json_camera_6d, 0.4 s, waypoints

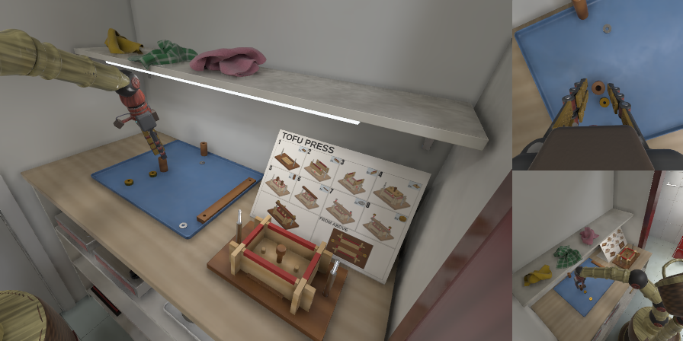R -378 -75 956, 14 73 67, 61 47 -64, 42. Base. Camera 554, 6 -85 -52
{"arm": {"position": [-0.378, -0.075, 0.956], "rotation": [0.777, -0.498, 0.386, 0.615, 0.466, -0.636], "gripper": 0.042}, "base": [0.000, 0.000, 0.000]}

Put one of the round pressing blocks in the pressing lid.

{"arm": {"position": [-0.377, -0.074, 0.956], "rotation": [0.776, -0.499, 0.386, 0.615, 0.467, -0.635], "gripper": 0.042}, "base": [0.000, 0.000, 0.000]}
